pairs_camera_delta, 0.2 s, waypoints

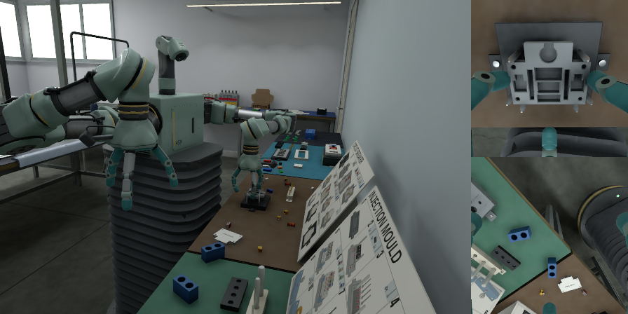R -209 66 655, -3 96 26, -6 -26 96, 142, tips 0 -82 147, 71 41 147, -71 41 147. L 52 129 1178, -3 96 27, 23 27 -93, 85, tips 0 51 147, 45 -27 147, -41 -24 147. Base. Camera 485, 4 -96 -26

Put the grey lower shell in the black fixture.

R: position x=+0 y=+0 z=+0 | L: position x=-1 y=+14 z=+4 grip=-15 thumb thumb_x=+0 thumb_y=-3 thumb_z=+0 index index_x=-4 index_y=+4 index_z=+0 middle middle_x=+0 middle_y=+0 middle_z=+0 | base forward=+0 left=+0 turn_left=+0.0
